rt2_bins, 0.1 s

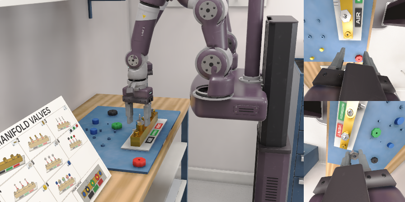R 386 -106 158, 0 -1 -100, 89 46 0, 27. L 318 170 131, 0 -1 -100, -98 18 0, 57. Base. Camera -32 1356 590, 23 -93 -30, -97 -24 -2

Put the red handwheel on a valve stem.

0 122 142 128 128 127 169 193 123 146 115 128 128 149 101 128 128 128
